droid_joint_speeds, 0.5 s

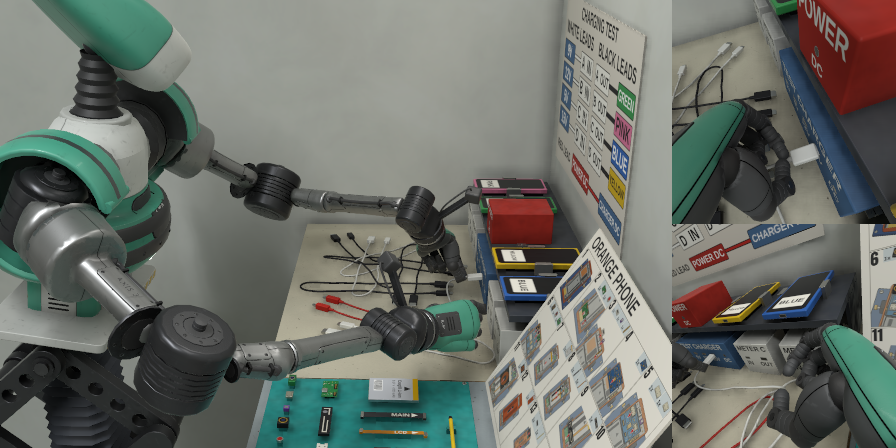R joints 71 41 -86 90 -100 5 -128, 585 24 80, -1 86 -51, 98 10 15, 6, tips 17 31 106, 18 62 108, 6 43 74, -10 40 66, -21 39 60. L joints 53 31 -48 85 11 -100 131, 623 269 32, 44 -7 -90, 3 -100 9, 0, tips 16 -39 106, 19 -53 110, 6 -45 62, -10 -44 55, -22 -42 51. Torso joints 231. Base. Camera 504 -1184 714, -8 93 -36, 100 8 -2

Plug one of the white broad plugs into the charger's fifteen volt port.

[0.01, 0.00, -0.01, -0.01, 0.02, -0.01, -0.01, 0.93, 0.000, 0.000, 0.000, 0.000, 0.000, 0.000, 0.000, 0.000, 0.000, 0.000, 0.000, 0.000, 0.000, 0.000, 0.000, 0.00, 0.00, 0.00, -0.01, 0.00, 0.00, 0.00, 0.96, -0.004, 0.047, 0.020, -0.010, -0.052, 0.019, 0.000, 0.003, 0.017, 0.000, 0.004, 0.017, 0.002, 0.004, 0.011, 0.000, -0.001, 0.000, 0.002]
